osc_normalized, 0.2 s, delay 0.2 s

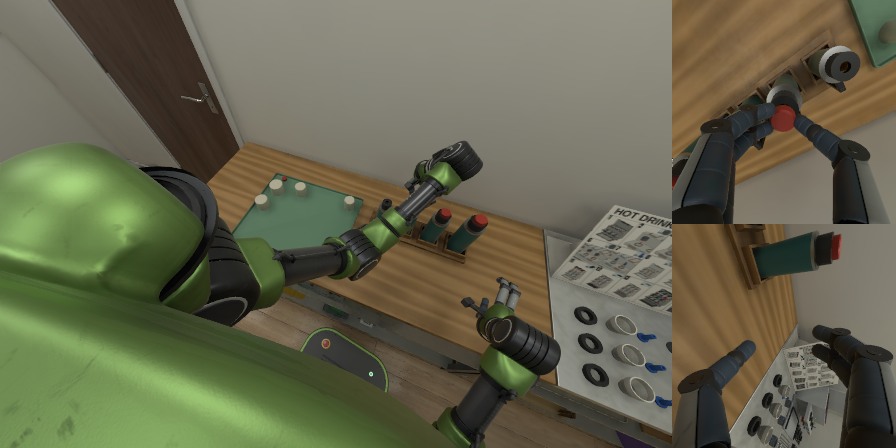R 462 -258 192, 89 -8 -46, 46 -5 89, 62, tips 0 -40 146, 12 39 147, -12 39 147. L 645 40 212, -2 -3 -100, 54 84 -3, 20, tips 0 19 145, 12 -18 147, -12 -18 146. Base. Head 31 58. Camera 93 34 820, 46 27 -84, 51 -86 0

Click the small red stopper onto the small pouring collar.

[0.000, 0.000, 0.000, 0.000, 0.000, 0.000, 0.01, 0.000, 0.000, 0.000, 0.000, 0.000, 0.000, 0.000, 0.000, 0.000, 0.000, 0.006, -0.032, 0.000, 0.000, 0.000, 0.92, 0.000, 0.000, 0.000, 0.000, 0.000, 0.000, 0.000, 0.000, 0.000, 0.000, 0.000, 0.000, 0.000, 0.000]
